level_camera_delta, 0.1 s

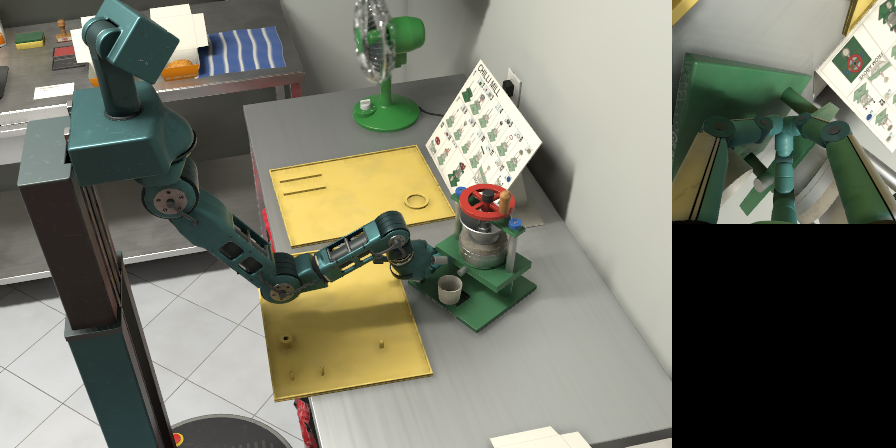R 191 1296 1395, 64 55 54, 43 -84 34, 0, tips 0 -9 146, 2 1 148, -7 4 144. Base. Camera 1356, -3 64 77, 100 4 0

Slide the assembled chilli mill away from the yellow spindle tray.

R516489516501502497500t500503498i488493492m507496497 B500500500
